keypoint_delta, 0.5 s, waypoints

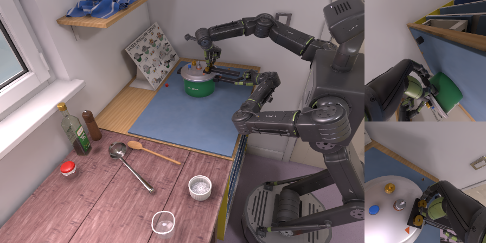R 107 691 1240, 0 100 0, 55 0 84, 17, tips 15 30 124, 24 62 125, 6 62 124, -10 43 56, -22 42 51. L 248 763 1142, -89 30 34, -42 -27 -87, 23, tips 15 -27 124, 24 -64 125, 6 -67 125, -10 -43 56, -22 -42 51. Base. Camera 877, -5 67 74, 100 7 0

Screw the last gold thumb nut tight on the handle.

R502499501499501495502501504t500497500i500503500m500503500r500500500l500500501 L500499500506505513494497487t500488497i499504499m500510497r500500500l500500500 B500500500
